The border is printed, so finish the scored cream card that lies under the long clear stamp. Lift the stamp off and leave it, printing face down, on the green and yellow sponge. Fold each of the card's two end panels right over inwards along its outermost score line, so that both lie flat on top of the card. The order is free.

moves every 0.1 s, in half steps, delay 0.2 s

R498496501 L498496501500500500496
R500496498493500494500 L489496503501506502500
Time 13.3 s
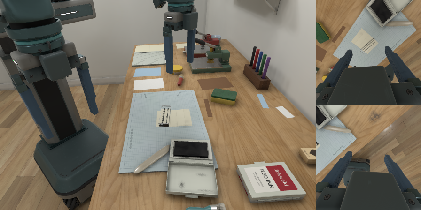C535 R456558321500600500430500428080e439495339 L514558381501600500431500428080e495495398

R506494493485500484500 L474496506507516506500
R511488490476500474500 L456494512512528509500
R514476485465500465500 L442492519516536512500
R514464485460498460500 L440490527519542515500
R512448486459498457500 L445486530521544513500
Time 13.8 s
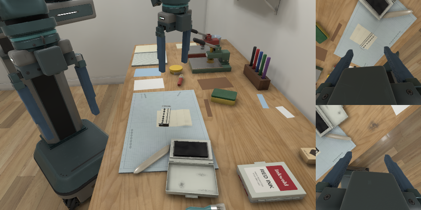C535 R458557319513598488430500428080e434495343 L508558382496600506421501438076e493495397

R509436490457498455500 L455484532524544512500
R505424495457500455500 L463482532524544510500
R500414502459500455500 L474482533525542508500
R494404509459498457500 L482478533523542506500
R484394515457498457500 L489476530524544504500
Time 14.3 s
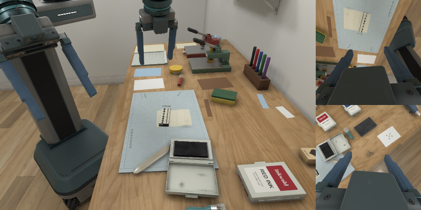C535 R461543316547576455431500428080e415495360 L496555390493596529404500474076e484495391

R476384523457500455500 L497474528526544502500
R473390526462500460500 L503474521523540499500
R475410527471498468500 L505476514517530498500
R483440519482498479500 L504482509511520498500
R492470508490500489500
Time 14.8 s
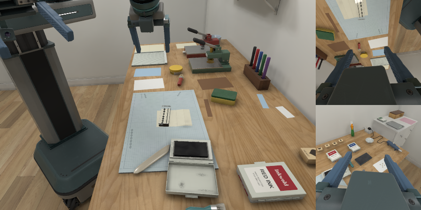C535 R456518321568535436431500427080e397495378 L495550396505587549401500511076e476495386

hold
hold
L500496502
R498500501 L500498502
R498506501500500500500e500510500 L500506502e500510498
R498518501e500522500 L500518502500500500500e500522498
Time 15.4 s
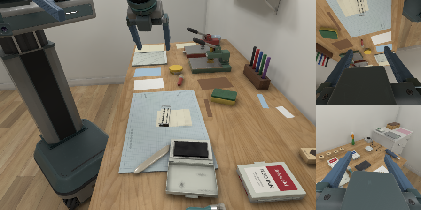C535 R455512322570527434432500427080e393495381 L496549397509585551401500517076e474495385

R500530502e500534500 L500530502e500534498
R500540502e500542500 L500540502e500542500
R500548502e502544499 L498548501e500544502
R498556501e502546499 L498554501e501546506
R498554501e502546499 L498554501e501546504
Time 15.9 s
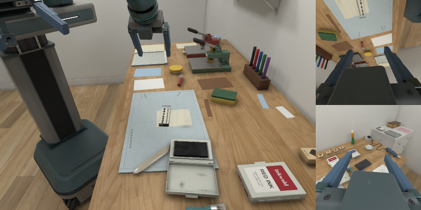C535 R455517322570527434432500427080e393501381 L496554397509585551401500517076e474501385

R498550501e500546498 L500554502e501546502
R500546502e500546500 L500550500e500546500
R500550502e502546500 L500552502e500546500
R500548502e502546500 L498552501e500546500
R498546501e500546500 L498550501e500546500
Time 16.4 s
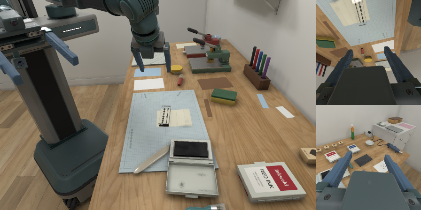C535 R455532322570528434432500427080e393514381 L496568397508586550401500517076e474514386

R498546501e500546500 L498550500e500546498
R498546501e500546500 L500550500e500546498
R500550502e502546500 L500552502e500546500
R500548502e502546500 L500550502e500546500
R500546502e500546500 L498550501e500546500
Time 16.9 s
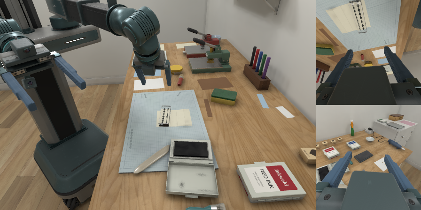C535 R455545322570528434432500427080e393527381 L496581397508586550401500517076e474527386

R498548501e500546500 L498552501e500546502
R498548501e500546500 L498550501e500546500
R500548502e500546500 L500550502e500546500
R500546502e500546500 L500550500e500546500
R500542502e500546500 L500546502e500546498
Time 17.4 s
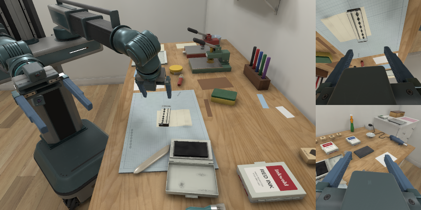C535 R455557322570528434432500427080e393539381 L496593397508586550401500517076e474539386

R498534501e498544501 L500536502e500544492
R498522501e500532500 L498524501e499532494
R498510501e500516500 L498510500e499516496
hold
L500496502
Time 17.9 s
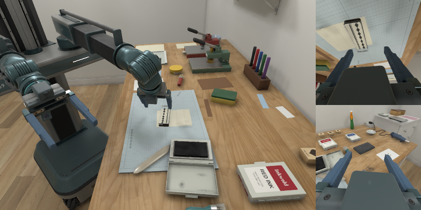C535 R455567322570527434432500427080e393550381 L496604397509585552401500517076e474550385

hold
hold
L502498500
L511504497494496501500
L520512493485494501500
L525520490477492503500
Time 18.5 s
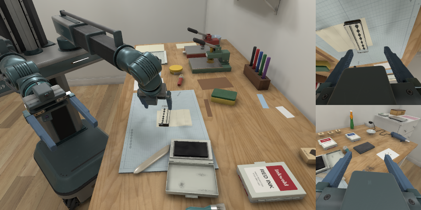C535 R454568323570527434432500427080e393551381 L496605397509586551401500517076e474551385

R500496502 L525524492470492503484
L520524495466494504500
L509520496464498504476
L502516499466500504500
L500512502466500504486
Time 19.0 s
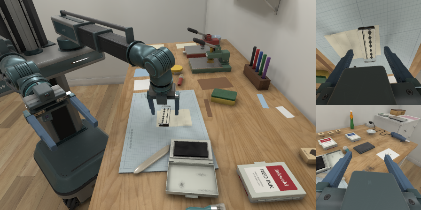C535 R455568323570527434432500427080e393551381 L502611395503595530401500511068e482551393

L500508502465500502500
L500502502467500502500
L498498500479500501500
hold
hold
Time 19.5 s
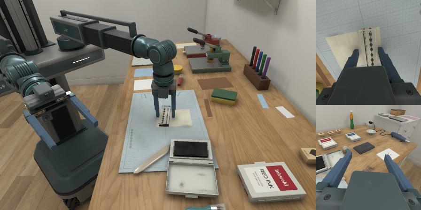C535 R455568323570527434432500427080e393551381 L502614395501600504401500511046e483551410

L500496500500500500486
L500496502
hold
hold
hold
hold
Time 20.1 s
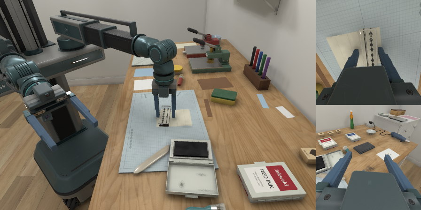C535 R455568323570527434432500427080e393551381 L502614395500600500401500511046e483551412

hold
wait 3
R498486501e500490500 L498486500e500490500
R498470501e500472500 L498470500e500472500
R498452501e500460500 L498454501e500460500
R500448502e500454498 L500448502e502454500
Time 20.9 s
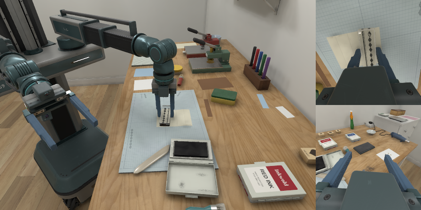C535 R455566323570527434432500427080e393550381 L502612394500600500401500511036e483550412

R500452500e502454499 L500450502e502454500
R500466500e500468498 L500464502e502468500
hold
R498494501
R498498501
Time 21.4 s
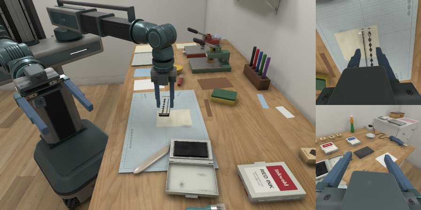C535 R455557322570527434432500427080e393539381 L502602395500600500401500511036e483539412

hold
hold
L511496507500492500500
L526496512500482500500
L542496521500474500500
L552496525500468500500
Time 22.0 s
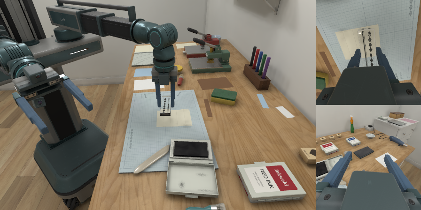C535 R455556322570527434432500427080e393539381 L504602395500600500400500507036e484539412

L557496526500466500500
L557496526500466500500
L557496526500466500500
L557496528500466498500
L557496526500466498500
